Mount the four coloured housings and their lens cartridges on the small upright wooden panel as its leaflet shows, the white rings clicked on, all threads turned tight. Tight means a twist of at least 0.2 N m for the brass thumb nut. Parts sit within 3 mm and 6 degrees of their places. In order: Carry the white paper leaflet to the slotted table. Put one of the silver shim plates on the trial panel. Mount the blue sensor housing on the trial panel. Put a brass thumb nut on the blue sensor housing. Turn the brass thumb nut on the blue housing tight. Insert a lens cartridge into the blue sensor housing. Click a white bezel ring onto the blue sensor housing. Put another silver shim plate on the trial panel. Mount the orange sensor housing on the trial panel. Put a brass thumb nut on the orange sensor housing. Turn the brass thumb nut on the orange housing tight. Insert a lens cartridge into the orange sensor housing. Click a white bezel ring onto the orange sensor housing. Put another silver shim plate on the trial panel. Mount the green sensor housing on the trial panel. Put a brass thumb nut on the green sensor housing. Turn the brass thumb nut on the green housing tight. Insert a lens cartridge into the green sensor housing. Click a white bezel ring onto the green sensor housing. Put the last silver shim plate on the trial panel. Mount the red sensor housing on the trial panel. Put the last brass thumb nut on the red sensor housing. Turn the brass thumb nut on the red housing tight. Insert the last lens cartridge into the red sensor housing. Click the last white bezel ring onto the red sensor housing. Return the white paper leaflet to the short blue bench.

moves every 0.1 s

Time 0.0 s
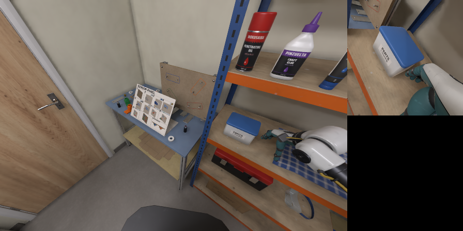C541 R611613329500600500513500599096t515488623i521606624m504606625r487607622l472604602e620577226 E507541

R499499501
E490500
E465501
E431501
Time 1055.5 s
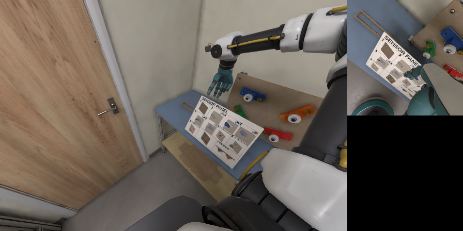C542 R548573379462586466562550560096t515488623i524601626m506606626r490540566l478539560e580499305 E470542

hold
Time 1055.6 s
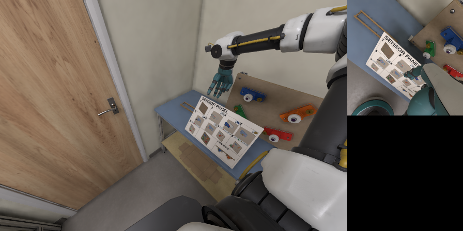C542 R548573379462586466562550560096t515488623i524601626m506606626r490540566l478539560e580499305 E470542

hold
hold
hold
hold
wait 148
done
